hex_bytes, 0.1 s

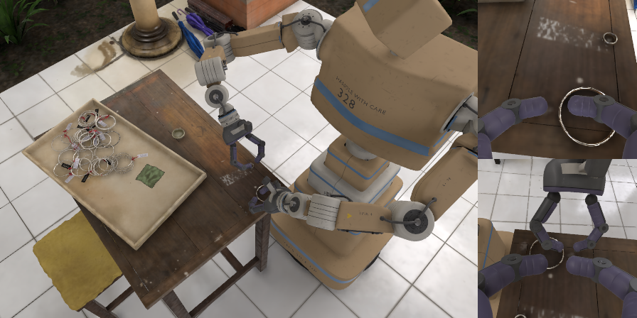R 15 927 609, 44 67 -60, -76 -8 -65, 16, tips 0 -17 130, 0 16 130. L 21 1017 559, -50 68 53, 67 -8 73, 17, tips 0 18 130, 0 -17 131. Camera 1045, -3 82 57, 100 3 0

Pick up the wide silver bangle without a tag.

800800800800800800E068008008008008008007E17F8812800800800DC3800800800800800800
